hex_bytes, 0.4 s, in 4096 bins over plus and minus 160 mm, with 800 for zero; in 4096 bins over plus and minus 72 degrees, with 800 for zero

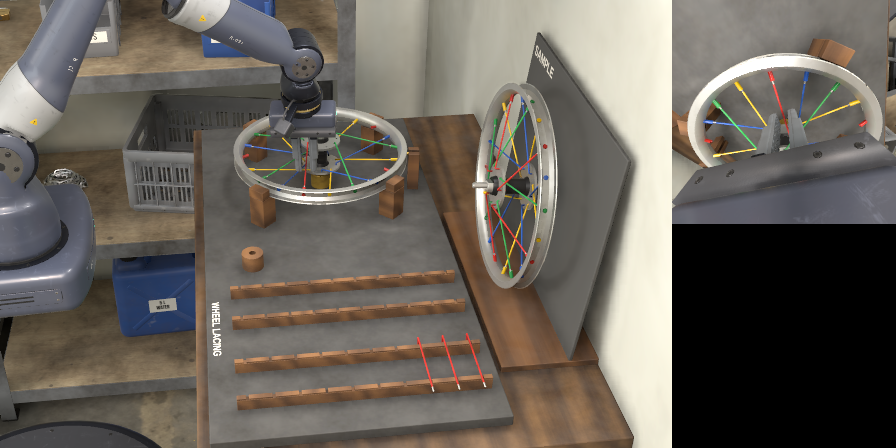R -55 921 1558, 3 99 14, -100 2 4, 14. Base. Camera 1036, 0 56 83, 100 0 0

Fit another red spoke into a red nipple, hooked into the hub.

8867B470E7FE816800DEC800800800
